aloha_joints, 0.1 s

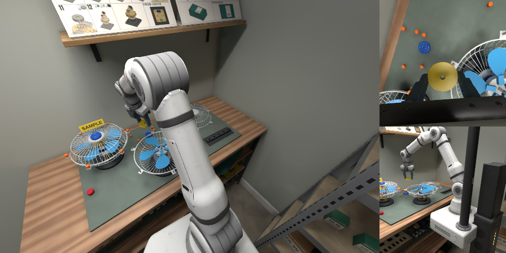R joints -9 27 93 -11 56 -110, 632 51 207, 10 -14 -98, -83 -56 0, 57. Torso joints 519. Base. Camera -3 111 707, 66 -35 -67, -47 -88 0
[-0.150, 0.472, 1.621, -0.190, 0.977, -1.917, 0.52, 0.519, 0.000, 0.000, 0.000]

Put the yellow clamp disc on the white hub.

[-0.149, 0.330, 1.823, -0.199, 0.931, -1.897, 0.43, 0.519, 0.000, 0.000, 0.000]
